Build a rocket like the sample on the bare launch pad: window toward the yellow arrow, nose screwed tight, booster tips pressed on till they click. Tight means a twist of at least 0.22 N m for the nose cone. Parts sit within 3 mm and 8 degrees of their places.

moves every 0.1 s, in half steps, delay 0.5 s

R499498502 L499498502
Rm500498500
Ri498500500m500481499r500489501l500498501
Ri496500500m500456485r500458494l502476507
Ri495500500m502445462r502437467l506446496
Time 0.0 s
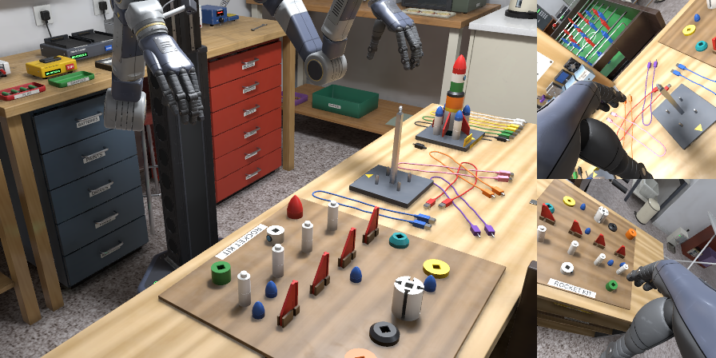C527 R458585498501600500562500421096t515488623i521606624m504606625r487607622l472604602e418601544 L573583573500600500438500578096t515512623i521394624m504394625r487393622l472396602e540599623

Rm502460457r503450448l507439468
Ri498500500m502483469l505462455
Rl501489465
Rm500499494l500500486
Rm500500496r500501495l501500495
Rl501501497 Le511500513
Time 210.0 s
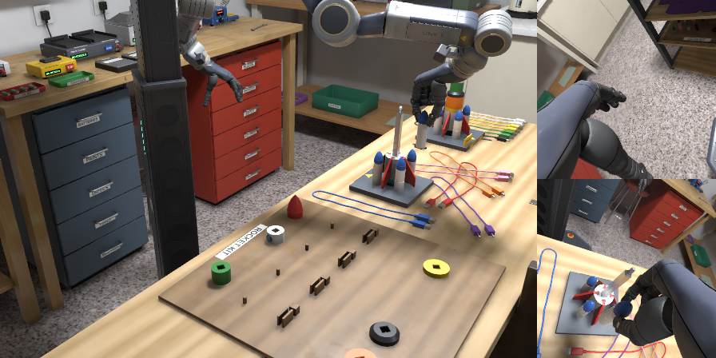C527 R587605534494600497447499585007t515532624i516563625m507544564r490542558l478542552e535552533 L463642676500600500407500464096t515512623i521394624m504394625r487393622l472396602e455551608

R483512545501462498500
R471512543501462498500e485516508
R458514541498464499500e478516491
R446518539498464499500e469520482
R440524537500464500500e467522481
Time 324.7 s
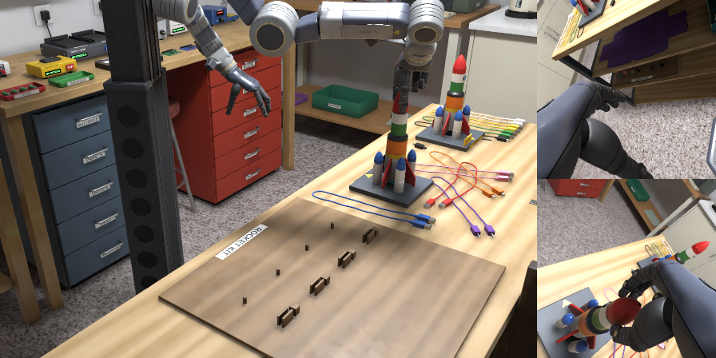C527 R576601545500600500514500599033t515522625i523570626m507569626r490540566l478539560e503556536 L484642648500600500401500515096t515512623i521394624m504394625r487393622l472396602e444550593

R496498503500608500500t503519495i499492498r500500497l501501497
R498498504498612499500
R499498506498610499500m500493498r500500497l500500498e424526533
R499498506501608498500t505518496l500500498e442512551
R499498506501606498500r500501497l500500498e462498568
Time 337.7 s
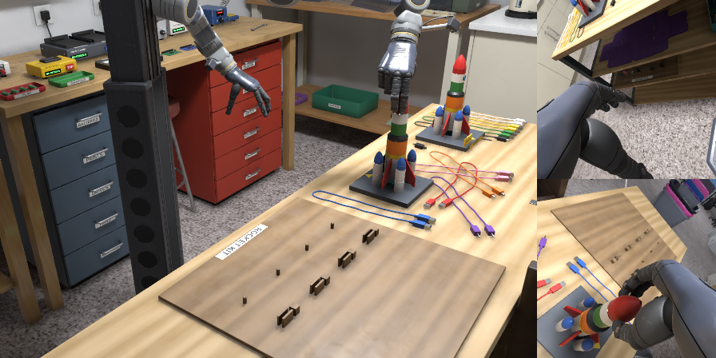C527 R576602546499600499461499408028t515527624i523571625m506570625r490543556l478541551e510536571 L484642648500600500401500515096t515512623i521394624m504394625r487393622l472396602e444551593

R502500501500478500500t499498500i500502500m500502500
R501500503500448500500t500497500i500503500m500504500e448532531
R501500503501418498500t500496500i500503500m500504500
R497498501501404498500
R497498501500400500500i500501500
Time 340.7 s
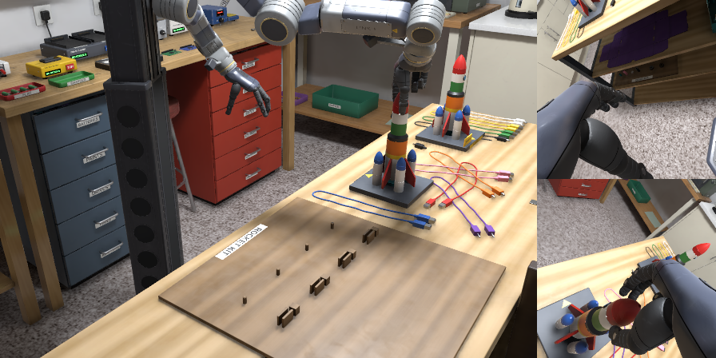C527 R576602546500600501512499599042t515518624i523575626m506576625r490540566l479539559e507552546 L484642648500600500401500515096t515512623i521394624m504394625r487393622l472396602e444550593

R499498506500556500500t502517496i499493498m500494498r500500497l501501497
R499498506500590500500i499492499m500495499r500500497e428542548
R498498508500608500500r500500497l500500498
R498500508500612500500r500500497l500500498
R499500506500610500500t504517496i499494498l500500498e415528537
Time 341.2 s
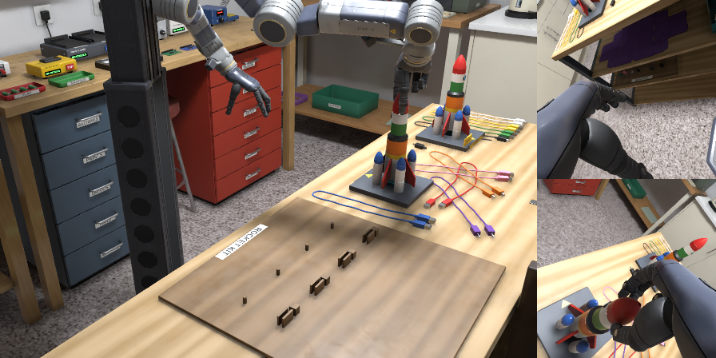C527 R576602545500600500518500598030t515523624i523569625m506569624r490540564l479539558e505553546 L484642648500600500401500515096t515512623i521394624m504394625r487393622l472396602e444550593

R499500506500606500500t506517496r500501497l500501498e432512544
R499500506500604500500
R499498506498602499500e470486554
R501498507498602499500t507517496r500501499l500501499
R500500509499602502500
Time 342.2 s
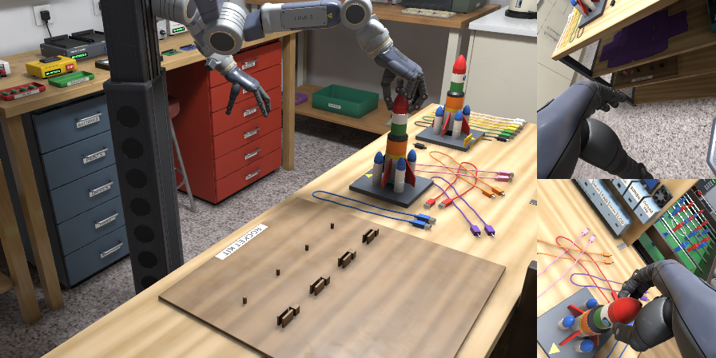C527 R576602545500600500593500464028t513524624i523568625m506568624r490541557l478541552e476561570 L484642648500600500401500515096t515512623i521394624m504394625r487393622l472396602e444551593

R503498504500602500500
R503498504499590502500
R502496501500554500500
R502496501
hold
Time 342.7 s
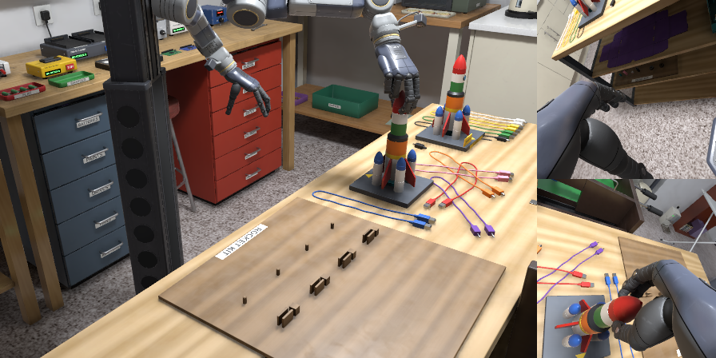C527 R576602545500600500521500402028t514526624i524569625m506569624r490542556l478542551e491547579 L484642648500600500401500515096t515512623i521394624m504394625r487393622l472396602e444551593

hold
R502496501500498500500t502509498i499493499m500495499
R502498501500496500500t500503500i500498500m500499500
R502498501500490500500t500499500i500501500m500501500
R502498501501478498500t500498500i500502500m500502500e479510518
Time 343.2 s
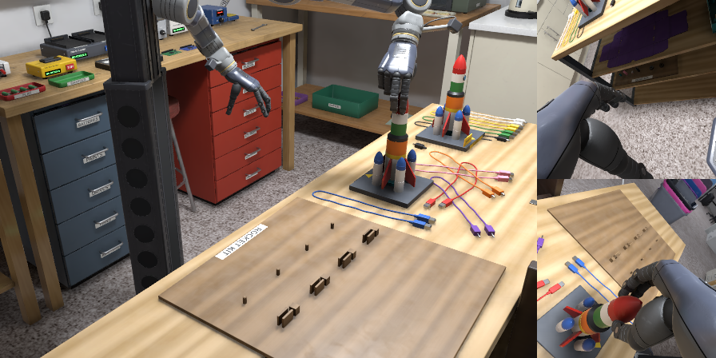C527 R576602546500600500461500408028t515526624i524570625m506569624r490542556l478542551e510535572 L484642648500600500401500515096t515512623i521394624m504394625r487393622l472396602e444551593

R501500503501448498500t500497500i500503500m500503500
R499500502501416498500t500497500i500503500m500503500
R499498502501402498500
R497498501498400499500i500500499e409558509
R498498499498402499500t500499500i500499500
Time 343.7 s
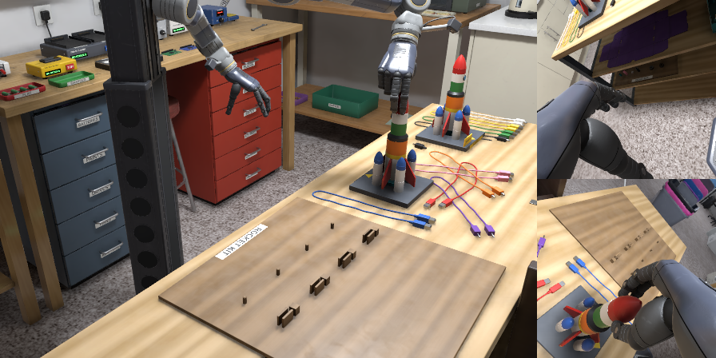C527 R576602546499600500464499407030t515525624i524571625m505570625r490542556l478542551e509536572 L484642648500600500401500515096t515512623i521394624m504394625r487393622l472396602e444551593

R498498499500402500500
R498500499500400500500
R496500498501400498500
R496498498501402498500t500498500i500501500m501500500r500500503l501498502
R496498498500402500500m501501500r500499504l501498505
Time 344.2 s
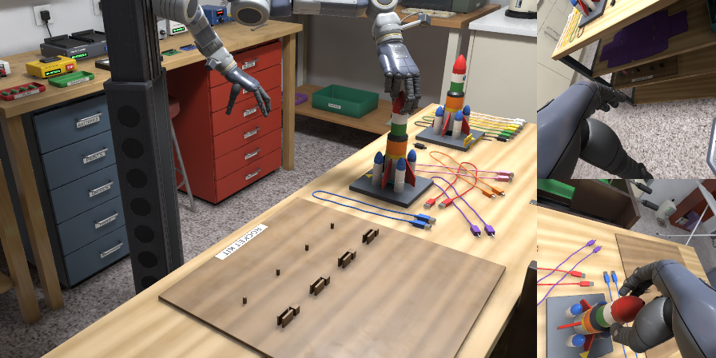C527 R576602546499600500543500410037t515522624i524574625m505575625r490542556l478542551e484552579 L484642648500600500401500515096t515512623i521394624m504394625r487393622l472396602e444550593

R496500498500400500500t500497500r500498507l500499504
R498502499503400499500r500500504l500499503e544504460
R497502501502400501500r500501503l500500502
R497500501502400501500r500500502
R496500498502400501500r500500502l500500502
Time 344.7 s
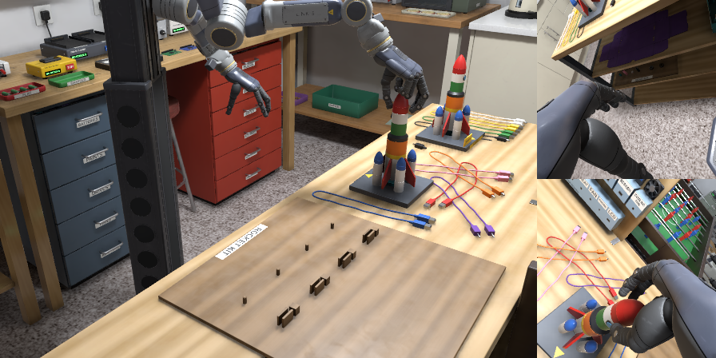C527 R576602546500600500596500471038t515521624i524574625m506574625r490542557l478541552e476561570 L484642648500600500401500515096t515512623i521394624m504394625r487393622l472396602e444550593

R496498498502400501500e587462459
R496498498502400501500r500499501l501500502
R496498498500408500500
R497498496500442500500t500501501r500499501
hold
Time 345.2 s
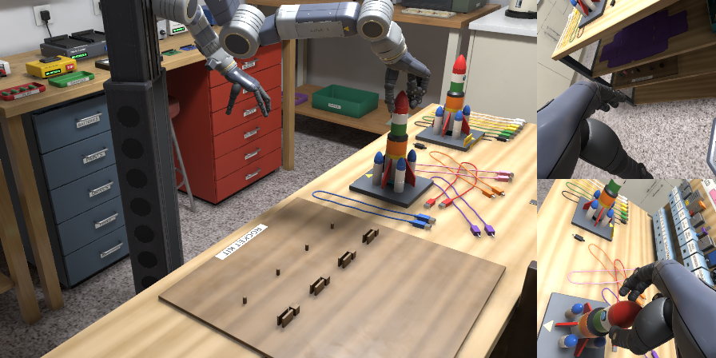C527 R576602546500600499581501559042t515518624i524575625m506575625r490542564l478540557e488561558 L484642648500600500401500515096t515512623i521394624m504394625r487393622l472396602e444551593

hold
hold
hold
hold
R497500501500502500500t500510500i500492500m500493501
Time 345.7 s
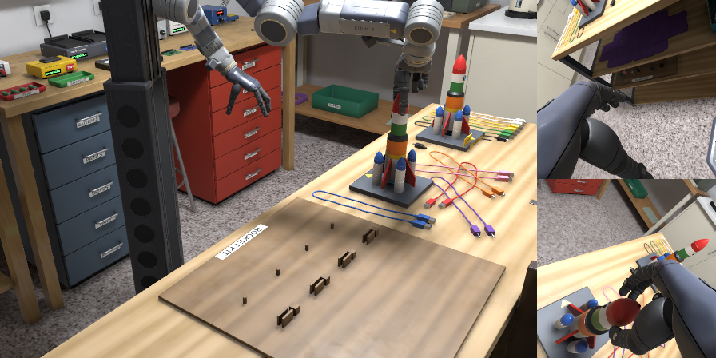C527 R577602546501600500513500599042t515518624i524575625m506575625r490540565l479539559e507552547 L484642648500600500401500515096t515512623i521394624m504394625r487393622l472396602e444551593

R497498501500504500500t500513500i500488500m500489501
R497498501500504500500t500502499i500489500m500489500
R498498504500504500500t500507498i499501500m500501499
R496500503500510500500t502519494i499497498m500499497r500500497l500500498
R497498501500522500500t503530491i498493497m499494496
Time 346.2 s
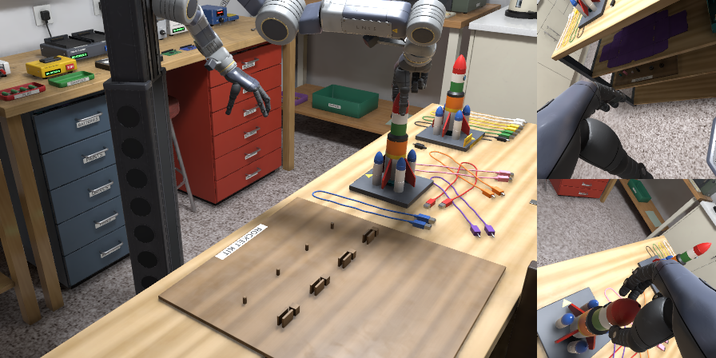C527 R576602546500600500512500599041t515519625i524575625m506575625r490540566l479539559e507551547 L484642648500600500401500515096t515512623i521394624m504394625r487393622l472396602e444551593

R498498504500550500500t504529490i499490496m499491496r500500497l501500497
R499498506500578500500t504529491i498487496m500489496r500500497e440532546
R500496509501592498500l501501498
R500496509501588498500r500500497l500500498
R501496507501556498500l500500498
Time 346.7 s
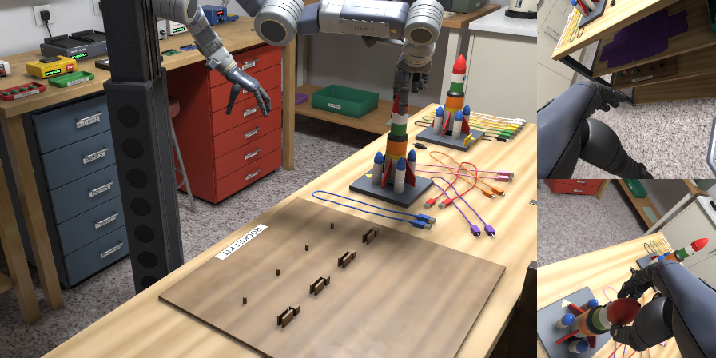C527 R576602545500600500517500598030t514523624i523568625m506568625r490540565l479539559e506552547 L484642648500600500401500515096t515512623i521394624m504394625r487393622l472396602e444551593

Rt507529491r500501497l500500498
R502496505500504500500
Rt508529491r500501498l500501498
hold
R501496507501506498500
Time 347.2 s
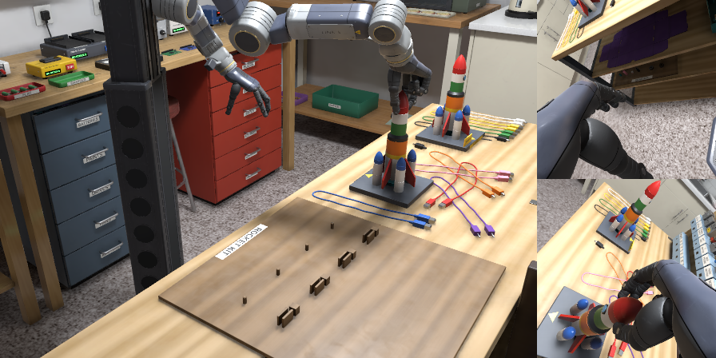C527 R576602545500600500574500567028t512525624i523567625m506568624r490540561l479540555e490560557 L484642648500600500401500515096t515512623i521394624m504394625r487393622l472396602e444550593

R501498507500544500500t507530490m499490497r500501499l500501499
R500498509500578500500e445512532
R501496507501562498500
R501496507501526498500t508530490r499501499
hold
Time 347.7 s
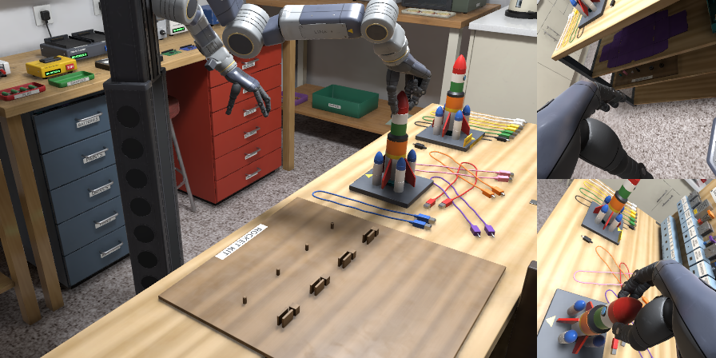C527 R576602545500600500580501560028t513525624i523567625m506568624r490541557l478541552e488561558 L484642648500600500401500515096t515512623i521394624m504394625r487393622l472396602e444551593

hold
R501498507500542500500e483492527
R500498509500582500500
R500496509499566497500
hold
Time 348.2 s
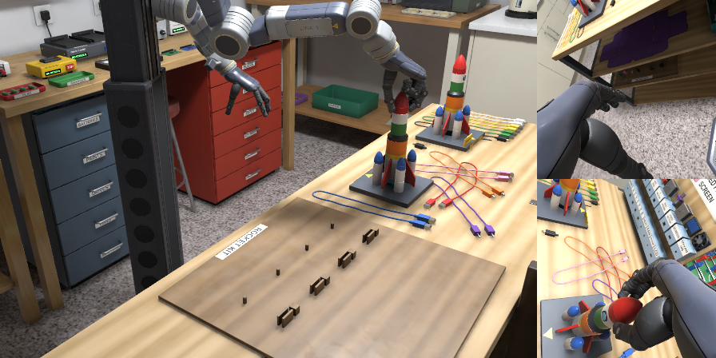C527 R576602545500600500597500522028t512525624i523567625m505568624r490542556l478542551e480563562 L484642648500600500401500515096t515512623i521394624m504394625r487393622l472396602e444551593

R503496508500506500500
hold
R501496507501500498500
hold
hold
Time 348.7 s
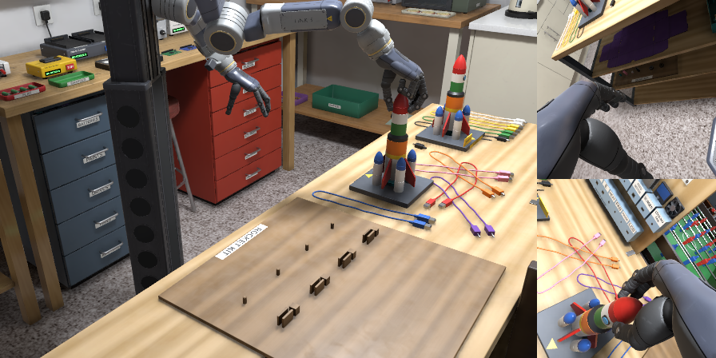C527 R576602545500600500599500483027t513525624i523568625m505568625r490543556l478542551e476562568 L484642648500600500401500515096t515512623i521394624m504394625r487393622l472396602e444550593

R501498507500540500500e503480533
R501498507500580500500t509529490i498487496
R503496508501568498500
hold
R503496508500506500500
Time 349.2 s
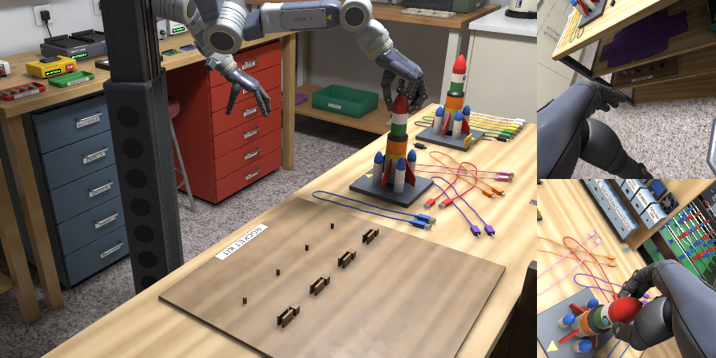C527 R576602545500600500598500481027t513525624i523568625m505568625r490543556l478542551e476561569 L484642648500600500401500515096t515512623i521394624m504394625r487393622l472396602e444550593

hold
hold
R501498507500542500500
R501498507500582500500
R503496506501568498500
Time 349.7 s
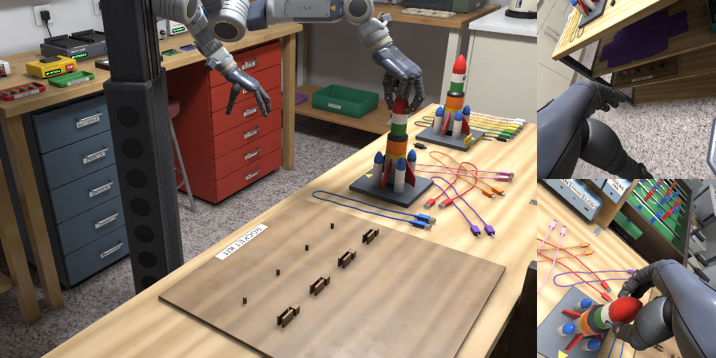C527 R576602545500600500582500443027t513525624i523568625m505568625r489543556l478542551e477556576 L484642648500600500401500515096t515512623i521394624m504394625r487393622l472396602e444550593

hold
R502496505
R502496505500502500500
Rt511527491i498485496m500488496
hold
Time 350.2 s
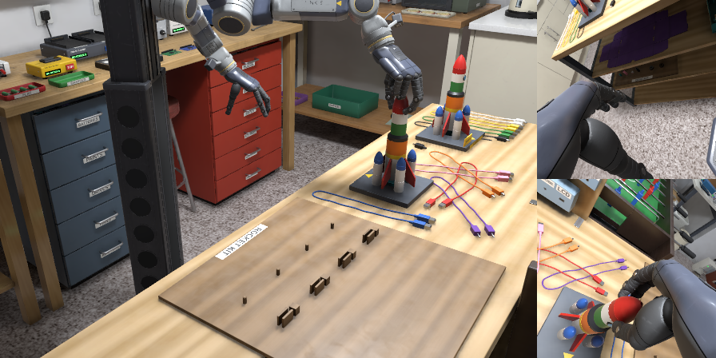C527 R576602545499600500562501422027t514526624i523569625m505569625r489543556l478542551e482552579 L484641648500600500401500515096t515512623i521394624m504394625r487393622l472396602e444550593

R502496505501502498500
R502498505501538498500
R502498505500580500500
R503496504500568500500
R503496504500530500500
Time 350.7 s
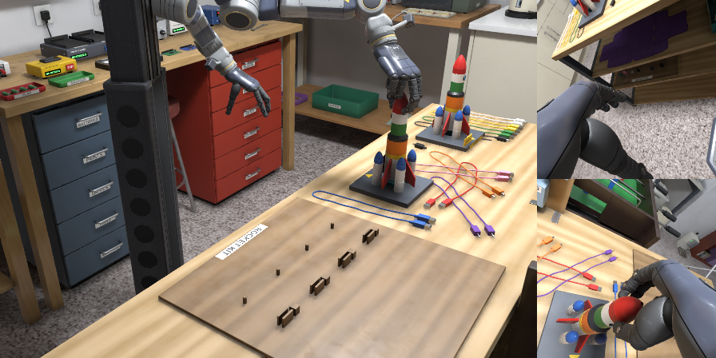C527 R576602545499600500552500414027t513526624i523568625m505569625r489543556l478542551e484551580 L484642648500600500401500515096t515512623i521394624m504394625r487393622l472396602e444550593

hold
R501496503501502498500
R501496503501504498500
R501496503501528498500
R501496503500558500500
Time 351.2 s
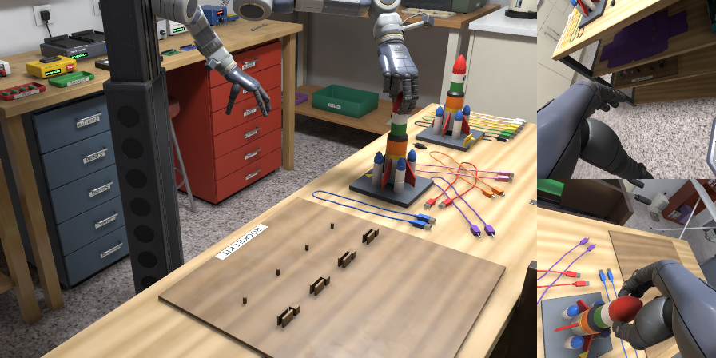C527 R576602545499600500516500401027t513527624i523569625m505569625r489543556l478542551e493545580 L484642648500600500401500515096t515512623i521394624m504394625r487393622l472396602e444550593

R501496503500552500500
hold
Rt513527491i498484495m500487495
hold
R499496502501504498500
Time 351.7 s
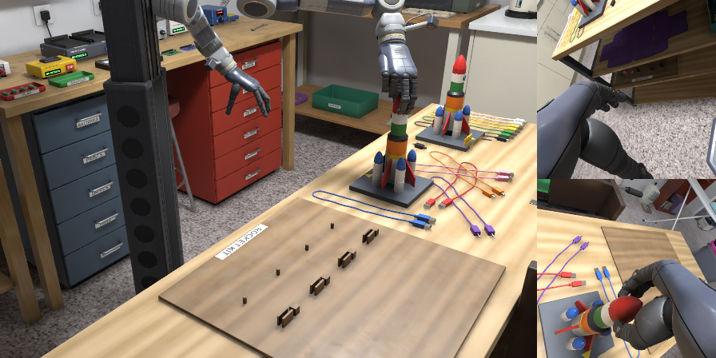C527 R576602545500600500500500400027t513527624i524569625m506569625r489543556l478542551e500541578 L484642648500600500401500515096t515512623i521394624m504394625r487393622l472396602e444550593

R499496502500520500500t514527491
R501496503500538500500
R501496503501532498500
R499496502
Rt515526491i496484495m499486495
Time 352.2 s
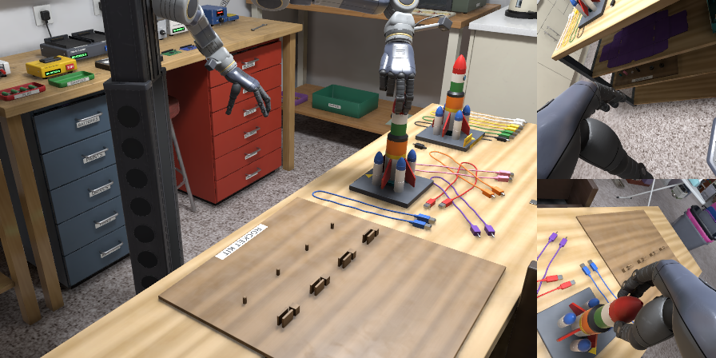C527 R576602545500600500484499401027t512527624i524568625m506569625r489543556l478542551e502539577 L484642648500600500401500515096t515512623i521394624m504394625r487393622l472396602e444550593

R499496502502504501500
hold
hold
Rt512523493i497486496m500488496
Rt506510498i499494499m500495499
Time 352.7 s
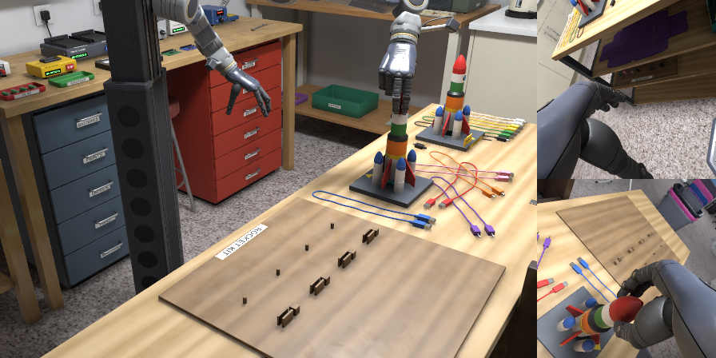C527 R576602546500600500466499406027t512527624i525568625m506570625r489543556l478542551e508536574 L484642648500600500401500515096t515512623i521394624m504394625r487393622l472396602e444550593

Rt500499500i500501500m500501500
Rt500498500i500502500m500502500
Rt500497500i500503500m500502500
R497494501t500496500i500503500m500503500
R496478500t501489500i499510500m500509500r500500503l501498502e498490512
R496460500t502487500i499513499m500512499r500499504l501498503
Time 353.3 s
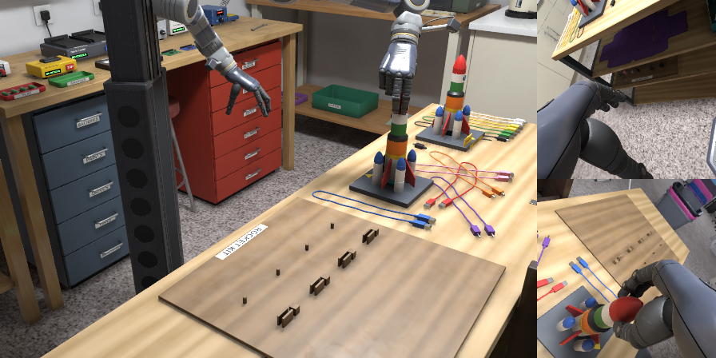C527 R576602545499600500466500406028t512526624i524569625m506570626r489543556l478542551e509535573 L484642648500600500401500515096t515512623i521394624m504394625r487393622l472396602e444550593

R488444498t502490500i499508500m500507500r500498507l501498506
R475438496i500502500m500501500
R445446494t501499500r500500503
R415458490r500500502l500500502e423528548
R403466488r500500502l500500502e417530542
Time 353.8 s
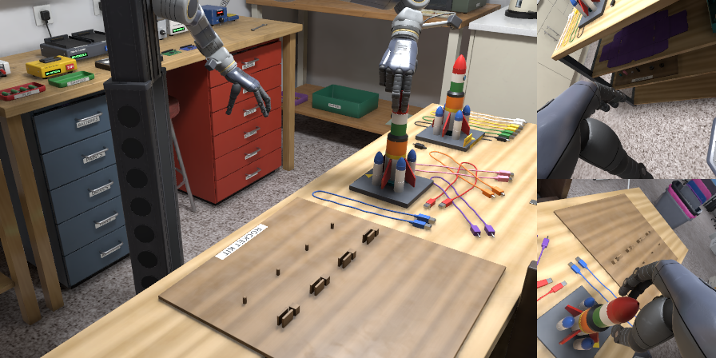C527 R576599546499600500465500406045t513518624i524578626m506579626r490542558l478541552e509534574 L484642648500600500401500515096t515512623i521394624m504394625r487393622l472396602e444550593

R407468488e423528530
R428476492r500500502e443522518
R452484493e463514510
R476492494
hold
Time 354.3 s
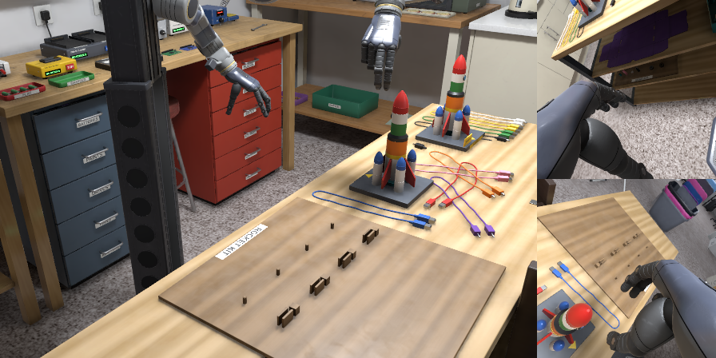C527 R563585544500600501465501406056t515511624i524583625m506582626r490541564l479539558e497536584 L484642648500600500401500515096t515512623i521394624m504394625r487393622l472396602e444551593

hold
hold
hold
hold
hold
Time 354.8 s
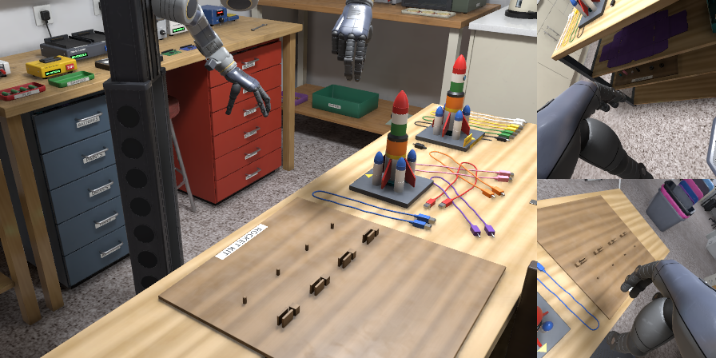C527 R549580543500600500465500406056t515511624i524583625m506582626r490541566l478539559e484542589 L484642648500600500401500515096t515512623i521394624m504394625r487393622l472396602e444551593

hold
hold
hold
hold
hold
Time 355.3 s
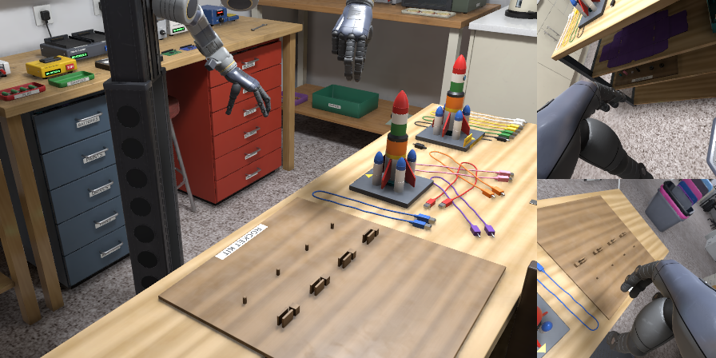C527 R549580543499600500465500406056t515511624i524583625m506582626r490541566l478539559e484542589 L484642648500600500401500515096t515512623i521394624m504394625r487393622l472396602e444551593

hold
hold
hold
hold
hold
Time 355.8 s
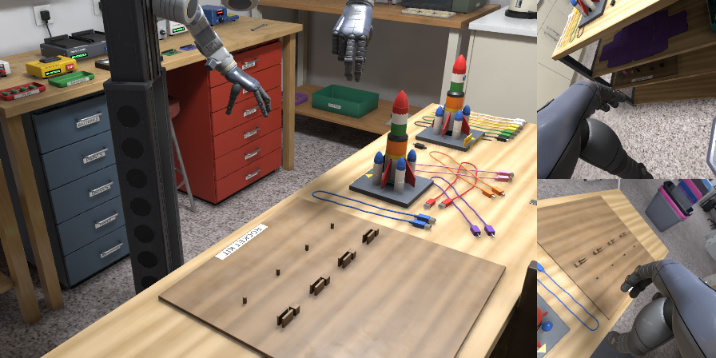C527 R549581543499600500465500406056t515511624i524583625m506582626r490541566l478539559e484541589 L484642648500600500401500515096t515512623i521394624m504394625r487393622l472396602e444551593

done
